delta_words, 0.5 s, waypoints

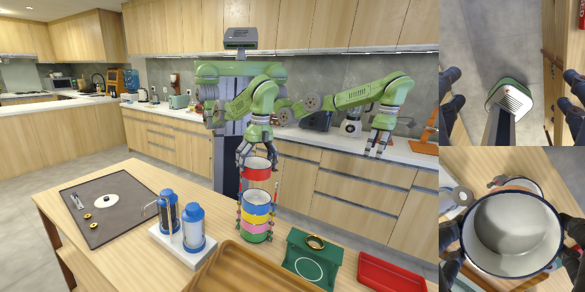R 131 319 636, -1 100 0, 96 1 28, 98, tips 19 -57 147, 18 56 147, -18 57 147, -18 -57 147. L 632 308 755, 0 100 0, -70 0 -72, 115, tips 19 66 147, 18 -65 147, -18 -65 147, -18 65 147. Base. Camera 642, 0 37 93, 100 -1 0

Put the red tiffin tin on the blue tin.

R right 17 down 4 away 8 tipaway 0 close 15t500511501i500478501m500480501r500523501 L left 1 tipaway 0t500500500i500500500m500500500r500500500 B500500500
